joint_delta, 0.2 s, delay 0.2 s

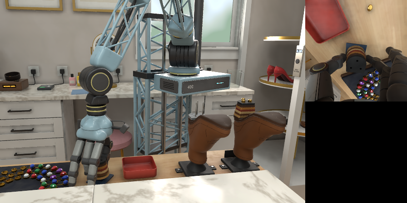R joints 51 45 -20 111 32 28 -42, 310 -573 46, 2 -3 -100, 63 -78 3, 53, tips 0 -40 176, 30 94 176, 0 36 178, -30 95 176. Torso joints 519. Camera 987 -836 436, -80 56 -24, 57 82 1

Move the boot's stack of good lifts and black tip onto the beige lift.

R503503504500502496498485t500510498i500500500m500485497r500500500
